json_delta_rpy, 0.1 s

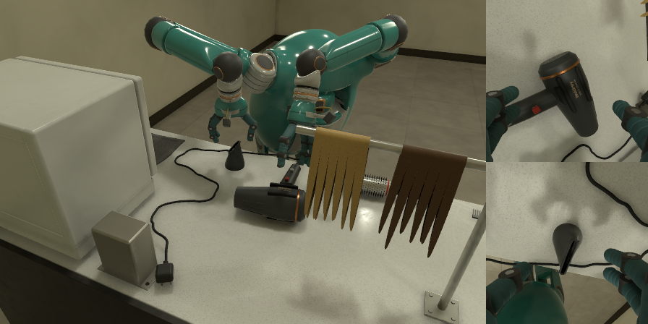R 258 -386 120, -24 12 -96, -42 -91 0, 81, tips 0 -49 146, 12 49 147, -12 49 147. L 473 -299 146, 34 -29 -89, 42 -80 43, 104, tips 0 60 146, 12 -61 147, -12 -61 147. Camera 1127 -672 632, -79 29 -55, 35 94 -1

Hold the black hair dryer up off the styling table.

{"right": {"position": {"x": -1.9, "y": 0.8, "z": -9.2}, "grip": 0.58}, "left": {"position": {"x": 3.1, "y": -1.6, "z": -9.9}, "grip": 0.76, "thumb": {"thumb_x": 0.0, "thumb_y": 6.7, "thumb_z": -1.0}, "index": {"index_x": 0.0, "index_y": -4.4, "index_z": -1.0}, "middle": {"middle_x": 0.0, "middle_y": -4.4, "middle_z": -1.0}}}
